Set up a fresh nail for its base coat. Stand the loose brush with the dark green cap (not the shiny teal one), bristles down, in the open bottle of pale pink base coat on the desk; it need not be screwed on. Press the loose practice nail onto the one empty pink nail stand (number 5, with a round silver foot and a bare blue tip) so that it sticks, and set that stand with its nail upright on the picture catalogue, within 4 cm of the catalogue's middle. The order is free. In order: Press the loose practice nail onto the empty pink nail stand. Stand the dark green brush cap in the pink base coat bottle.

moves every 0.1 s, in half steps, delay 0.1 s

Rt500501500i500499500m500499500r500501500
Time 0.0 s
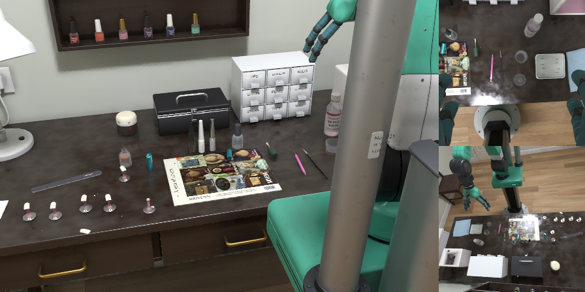C532 R571594512500595533597493521126t518426647i518574647m482574647r482426647e571505421

R484506493500498500500t500512500i500488500m500488500r500512500
R463516483500494500500
R436530473502488502500t500511499i500489499m500489499r500511499
R416538464504482502500t500507499i500490499m500490499r500510499
R405542459504478502500t500506500i500489500m500489500r500511500
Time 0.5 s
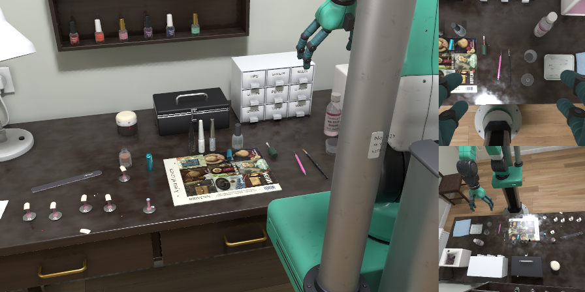C532 R560599507497594534596493528102t518440646i518559647m482559647r482441647e569504419

R401544457504476502500t500505500i500488500m500488500r500512500
R401546459502476504500t500505500i500488500m500488500r500512500
R401546457502474504500t500507500i500488500m500488500r500512500
R401546457502474504500t500508500i500488500m500488500r500512500
R401544457504474504500t500509500i500488500m500488500r500512500
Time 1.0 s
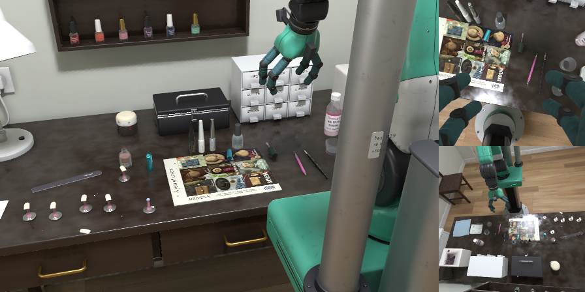C532 R537609498489593535589494546078t518449646i518543647m482543647r482457647e565504419

R401544457504474504500t500509500i500488500m500488500r500512500
R401544457504472504500t500509500i500488500m500488500r500512500
R401546457502474506500t500511500i500488500m500488500r500512500
R401546457502474506500t500512500i500488500m500488500r500512500
R401544457504476506500t500512500i500488500m500488500r500512500
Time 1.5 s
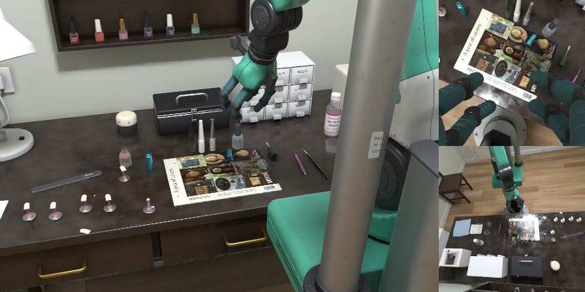C532 R510621486477592533575495566042t518466647i518524647m482524647r482476647e553507424

R401544457504476506500t500512500i500495500m500495500r500505500
R401546455503476508500t500512500i500495500m500495500r500505500
R399546455503478508500t500512500
R399546455505480508500t500506498i500487496m500487496r500513496
R397544453505480510500t500504500i500499500m500499500r500501500
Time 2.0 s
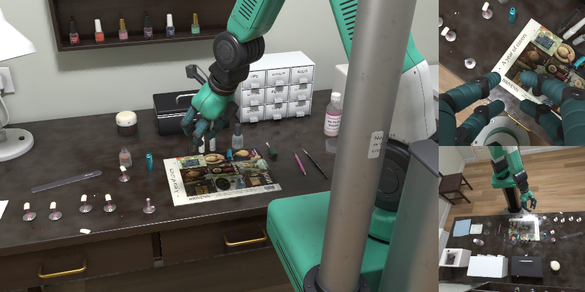C532 R488632477467589531562496578017t518483647i518516647m482516647r482484647e541512429

R397544453505480510500t500507497i500489496m500489496r500511496
R399544453505482512500t500514495i500484492m500484492r500516492
R399546455505482514500t500499501i500504501m500504501r500496501
R401546455505484514500
R401546457507484515500t500494503
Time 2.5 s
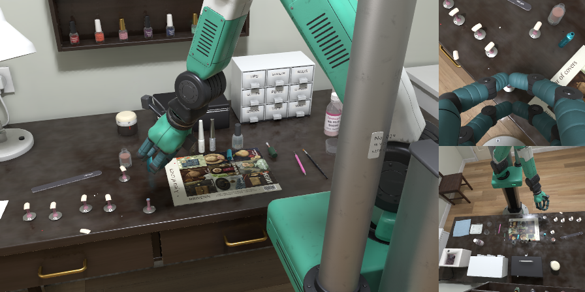C532 R459644464453583528548497588006t518487646i518510645m482511645r482490645e518524430

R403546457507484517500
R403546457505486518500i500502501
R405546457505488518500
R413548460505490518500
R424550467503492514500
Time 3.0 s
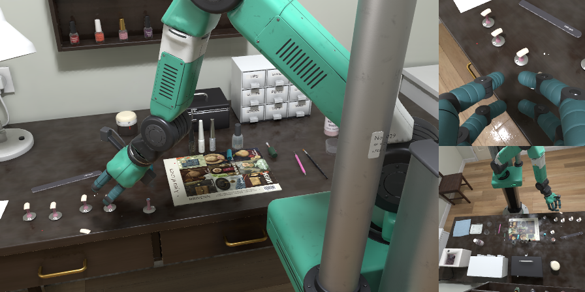C532 R435656454438574527538499592014t518485647i518515647m482515646r482485646e500539427

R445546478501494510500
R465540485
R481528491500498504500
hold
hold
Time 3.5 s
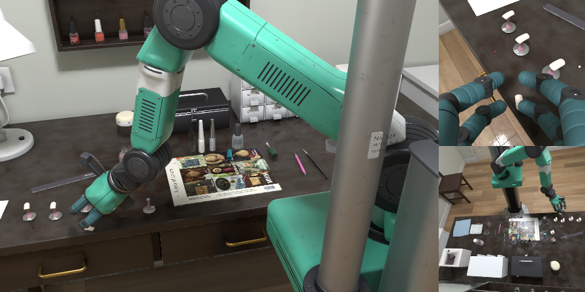C532 R426664450434571525536500593014t518485647i518515647m482515646r482485646e492548426

hold
hold
R500500502t500499500i500501500m500502501r500498501
R503494510502494502500t500497500i500503500m500503501r500497501
R507490517502486504500m500503500r500497500
R509492519499480510500i500502500
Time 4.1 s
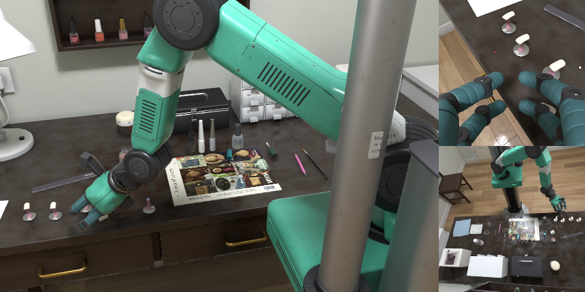C532 R426664451433570524534500594016t518484647i518516647m482516647r482484647e493548427

R509496517497474512500
R509498515493470514500
R509498517491468515500
R509500517491468517500
R507502517489466517500
